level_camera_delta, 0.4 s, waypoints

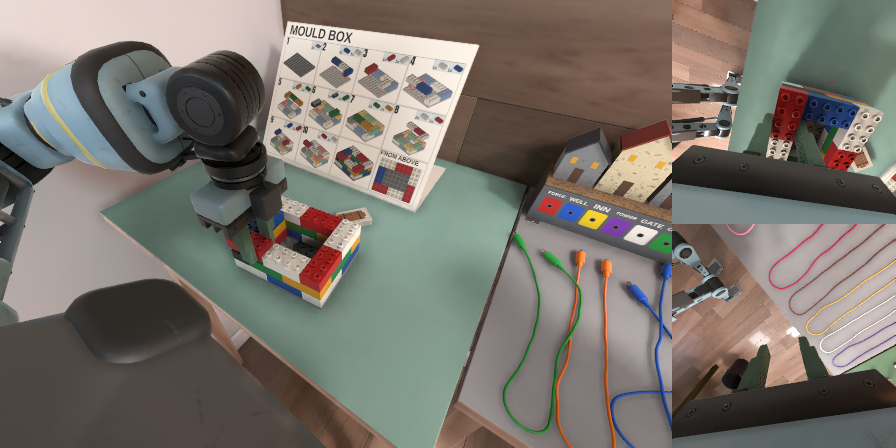R 468 219 -136, 1 100 -1, 87 0 49, 41. L -114 308 281, -1 100 -1, 47 1 88, 31. Base. Head 38 43. Camera 375, 0 69 73, 100 0 0

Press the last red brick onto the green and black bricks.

R500500500 L502502501500500500469 E499500
